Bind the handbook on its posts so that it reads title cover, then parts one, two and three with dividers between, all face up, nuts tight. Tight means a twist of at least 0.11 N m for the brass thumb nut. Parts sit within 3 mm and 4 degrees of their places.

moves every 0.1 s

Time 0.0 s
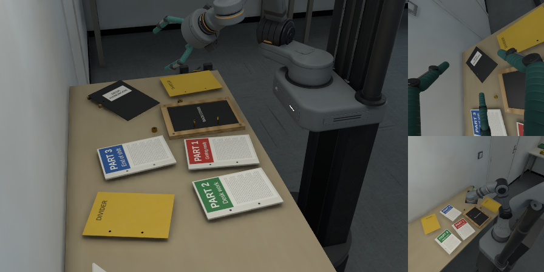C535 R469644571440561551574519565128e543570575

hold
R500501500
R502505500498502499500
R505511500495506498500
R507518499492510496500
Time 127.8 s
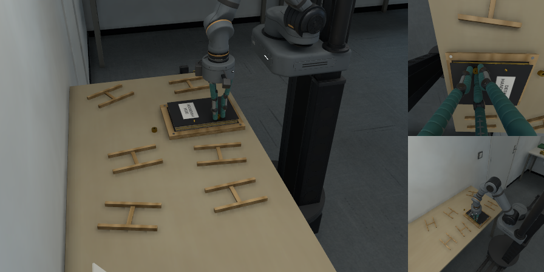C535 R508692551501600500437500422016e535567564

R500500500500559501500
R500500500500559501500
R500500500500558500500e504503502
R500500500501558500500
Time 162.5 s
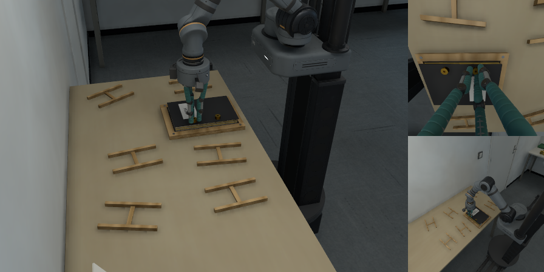C535 R489692546500600500435500424016e523573562

R500500500500559500500e506506501
R500500500500558501500
R500500500500558501500
R500500500500559500500
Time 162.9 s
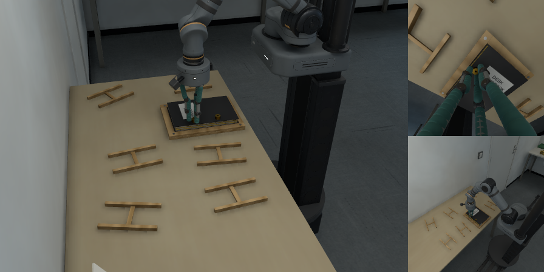C535 R489692546500600500400500503016e525575562

R500500500500559500500
R500500500500559500500
R500499500500551500510
R500499500500509500508
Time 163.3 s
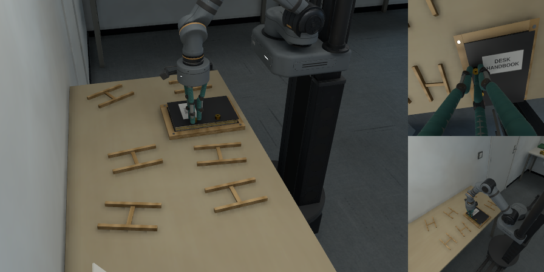C535 R489692546500600500429500571018e526575562

R500499500500464500500
R500500500500445500500e500499500
R500501500500442500500
R501500500501441500500
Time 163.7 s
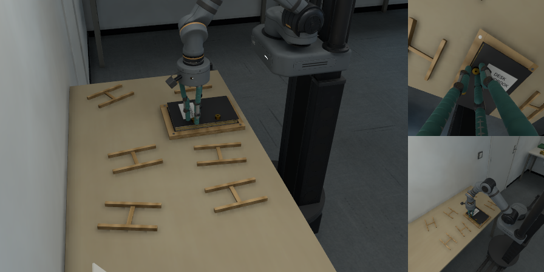C535 R489692546499600500400499497024e525575562

R500500500501441500500
R499500499500442499500
R500500500500442499500
R500500500500441500500
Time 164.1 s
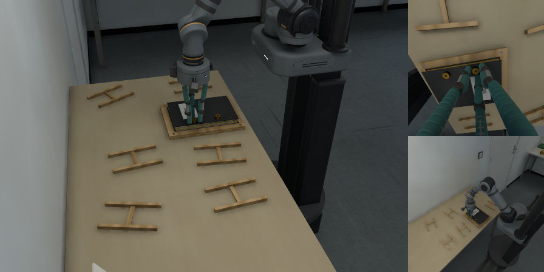C535 R489692546499600501440500420024e524573561

R500500500500441500500
R501500500500442499500e497500500
R500500500500441499500
R500500500500442499500
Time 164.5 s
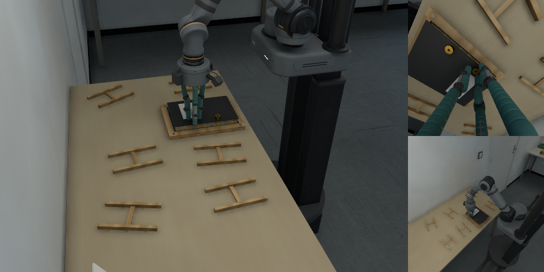C535 R489692546499600500525500403024e523572561

R500500500500442500500
R500500500500442500500
R500500500500441500500
R500500500500441499500
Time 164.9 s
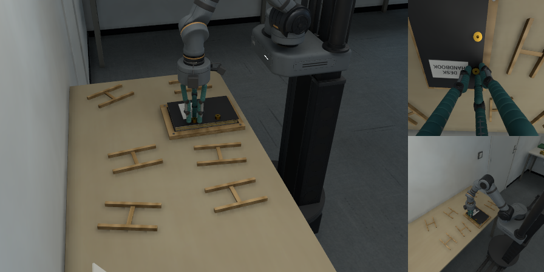C535 R489692546499600500591501459024e520570561

R499500500500441499500e497498501
R500500501500442500500
R501500500500442500500
R500500500501441500500
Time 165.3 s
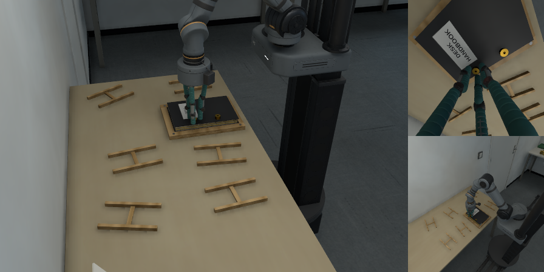C535 R489692546500600500589501546024e519569561

R499501500501441500500
R500500500500442499500
R500500500500442499500
R500500500500442500500
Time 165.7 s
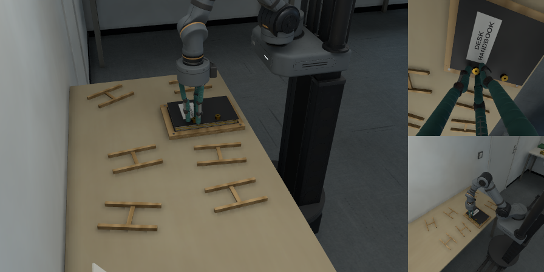C535 R489692546500600500520500598024e516568561

R500500500500446500489e498499500
R500500500500466500500
R500500500500487500500
hold
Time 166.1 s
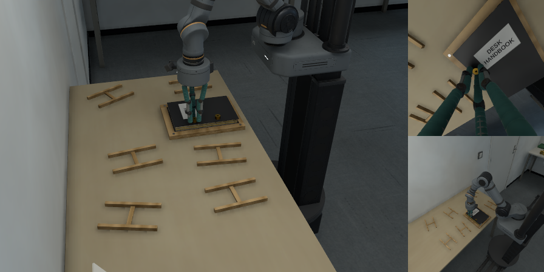C535 R489692546500600500478500598017e515568561

hold
R500500500500523500492
R500500500500544500492
R500500500500551500492
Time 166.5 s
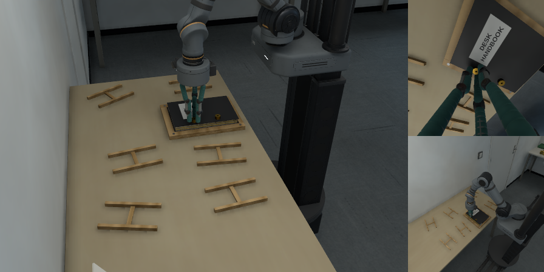C535 R489692546500600500520500598016e516568561

R500500500500552500500
R500500500500552500500
R500500500500552500500
R500500500500552501500e507505499
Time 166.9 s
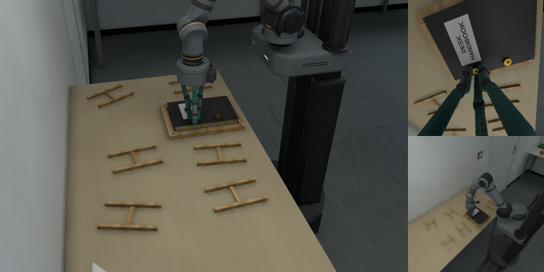C535 R489692546500600500584500554016e517569561

R500500500500552501500
R500500500500552501500
R500500500499552500500
R500500500499551500500
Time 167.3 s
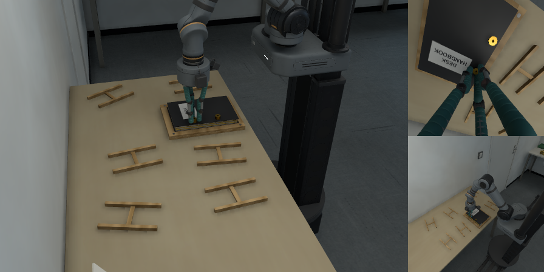C535 R489692546500600500598500478016e519570561

R500500500500551500500
R500500500500552500500
R500500500500551501500
R500500500500545501500e506504500
